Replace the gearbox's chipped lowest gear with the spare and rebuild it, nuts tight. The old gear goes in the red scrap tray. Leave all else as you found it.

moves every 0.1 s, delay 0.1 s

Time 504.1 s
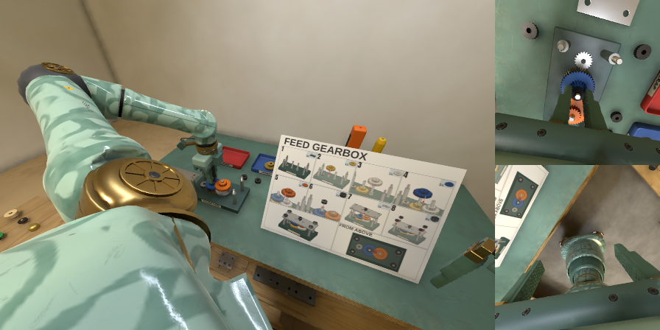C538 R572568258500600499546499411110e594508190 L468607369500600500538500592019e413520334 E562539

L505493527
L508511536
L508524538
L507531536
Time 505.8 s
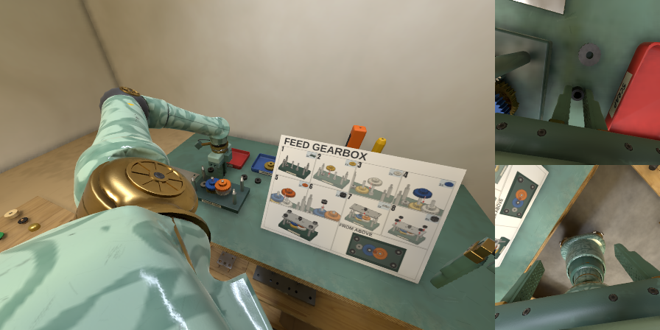C538 R572568258500600499546499411110e594508190 L473626395500600500538500592027e430535349 E562539

hold
L500490499
L500475499
L501466494500500500503e486492491
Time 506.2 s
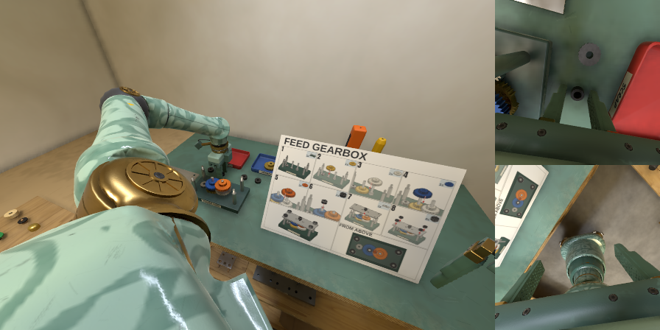C538 R572568258500600499546499411110e594508190 L473625395500600500538500592034e430534349 E562539

L502464485e484490489
L503468475
L504475465
L506481459500500500505
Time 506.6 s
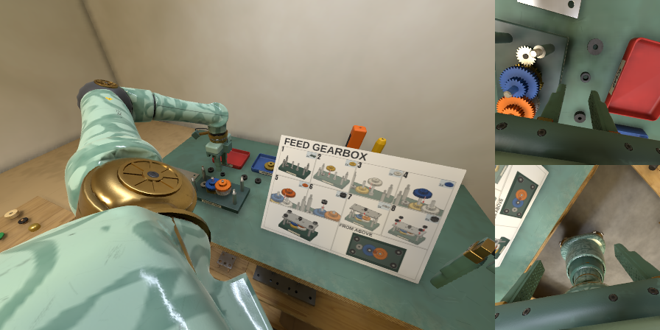C538 R572568258500600499546499411110e594508190 L474610389500600500538500592037e423529344 E562539

L507484456
L506487459
L505490465
L503494476
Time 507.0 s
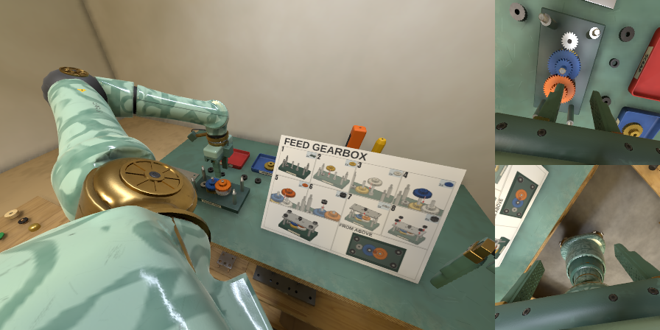C538 R572568258500600499546499411110e594508190 L476603372500600501538499592042e417523338 E562539

L501498488499501500500
L500499497499501500503
hold
hold
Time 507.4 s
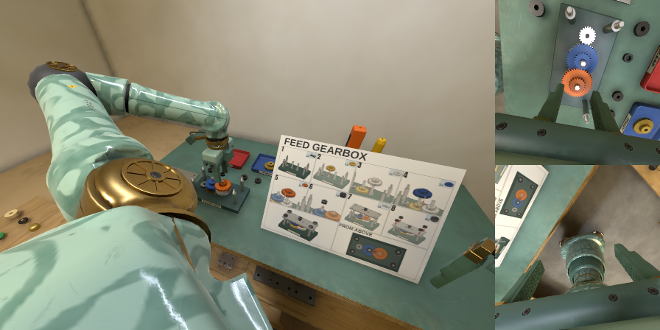C538 R572568258500600499546499411110e594508190 L477601365500600500539500592045e415521337 E562539

hold
hold
L500509499
L500518499e504507505
L500520500e503509505
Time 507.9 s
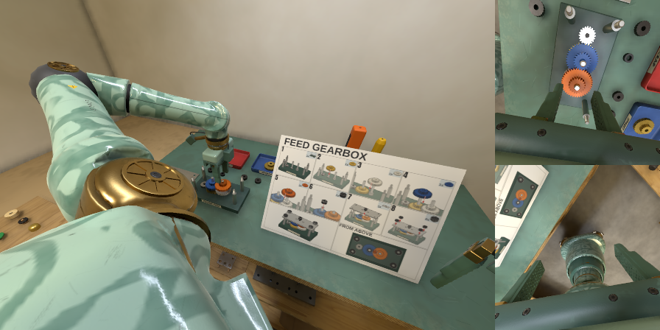C538 R572568258500600499546499411110e594508190 L477603365500600500539500592045e416521337 E562539

L501517500
L500510499
hold
hold
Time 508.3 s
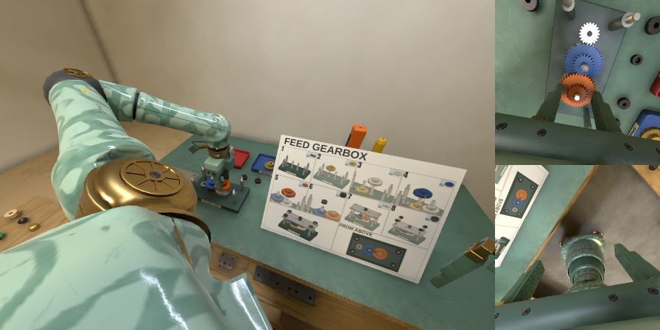C538 R572568258500600499546499411110e594508190 L477610365500600500539500592045e417524339 E562539

L500499499500500500460
L500499500500500500460
L500499500500500500460
L500500500500500500490
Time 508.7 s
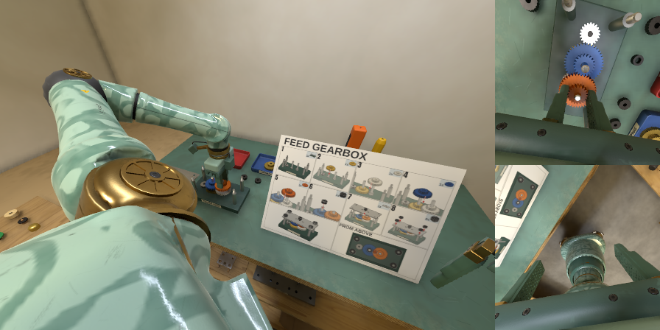C538 R572568258500600499546499411110e594508190 L477610365500600500539500592026e417524339 E562539

L500500499500500500490
L500500499500500500490
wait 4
L500492500
L500484500
L499477500
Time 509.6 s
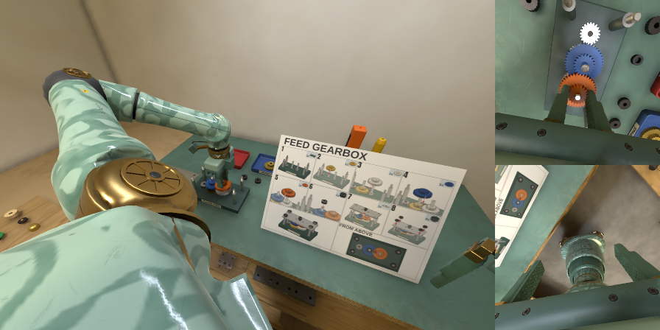C538 R572568258500600499546499411110e594508190 L477609365500600500539500592026e417524339 E562539

L497473500
L485475501
L470480502e481490476
L458488503e478492471
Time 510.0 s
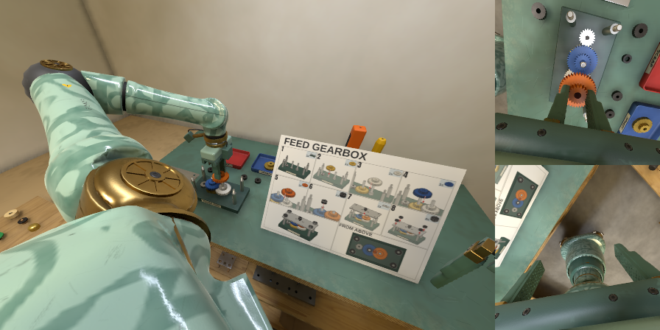C538 R572568258500600499546499411110e594508190 L475599365500600500539500592026e413519334 E562539

L452496503e478494469
L450501503e481496470
L449504504e483499472
L449506504e485503475
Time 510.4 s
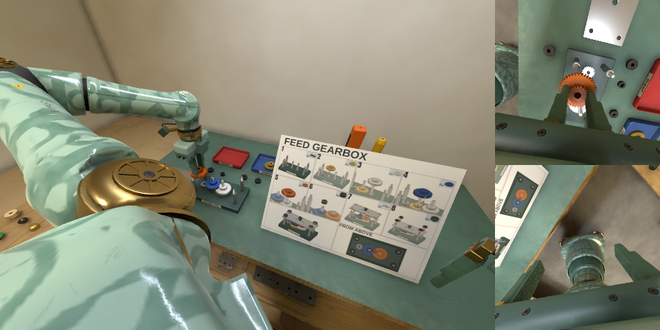C538 R572568258500600499546499411110e594508190 L455596367500600500539500592026e404517321 E562539

L449508503e487506477
L450510503e489508480
L452512503e490511483
L453515503e492513487
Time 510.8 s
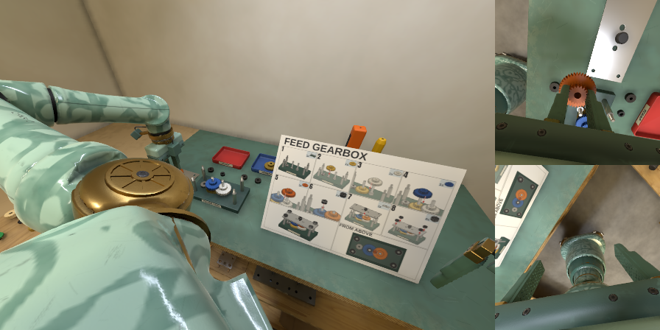C538 R572568258500600499546499411110e594508190 L433600369500600500539500592026e398519311 E562539

L453519503e493516489
L457524503e495519494
L462529503e496522498
L473533502500500501500e498523502
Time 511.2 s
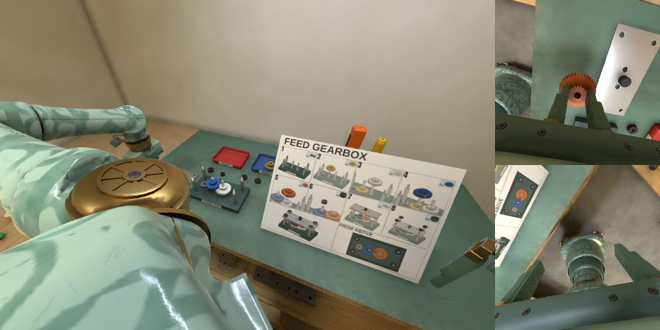C538 R572568258500600499546499411110e594508190 L413608371501600500539500592026e395526306 E562539

L484534501e500522505
L493525501
L499513501
L500507500
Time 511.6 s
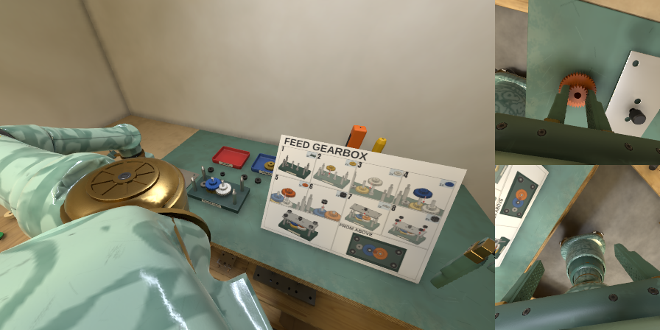C538 R572568258500600499546499411110e594508190 L405622372500600500539500592026e394535307 E562539

L500505499
hold
hold
L500503500500500500518
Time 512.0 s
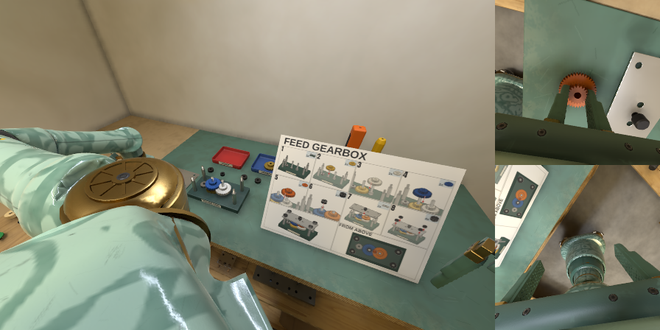C538 R572568258500600499546499411110e594508190 L405623372500600500539500592026e394536308 E562539

hold
hold
hold
L500499500
L500490500
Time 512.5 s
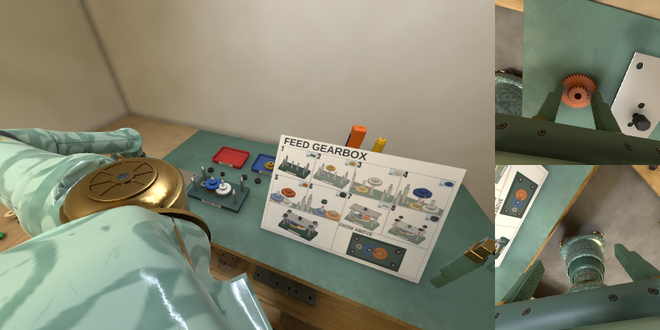C538 R572568258500600499546499411110e594508190 L405624372500600500539500592044e394537308 E562539

L502479500
L514472499
L527472499
L540477499e504484506
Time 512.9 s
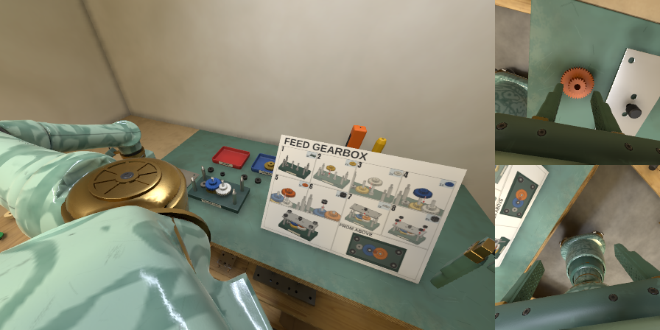C538 R572568258500600499546499411110e594508190 L409615372500600500539500592044e395529307 E562539

L549482499e506487511
L553485499e508488516
L554488498e510490520
L554489498e512492523
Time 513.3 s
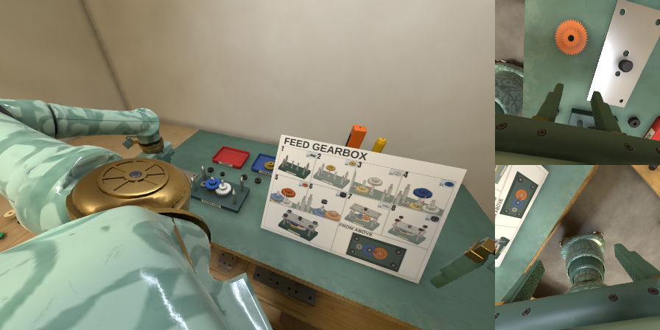C538 R572568258500600499546499411110e594508190 L427608371499600500539500592044e397525311 E562539

L555490499e514494525
L555491499e517497528
L553492499e517501528
L547493499500500499500
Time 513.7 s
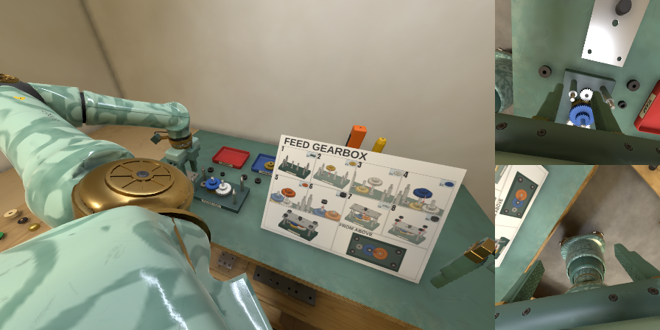C538 R572568258500600499546499411110e594508190 L451603370499600500539500592044e403522322 E562539

L538494498
L522497499
hold
hold
